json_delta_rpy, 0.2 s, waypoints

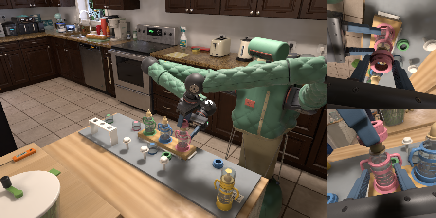R 717 -148 106, 96 0 -30, -1 -100 0, 53. L 744 -149 182, -1 -26 -96, 100 -1 -1, 47. Base. Camera 1521 376 721, -69 -57 -45, -63 78 -1

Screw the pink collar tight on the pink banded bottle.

{"right": {"position": {"x": 11.1, "y": 0.4, "z": -1.8}}, "left": {"position": {"x": 0.3, "y": 0.7, "z": -12.9}, "grip": 0.38}}
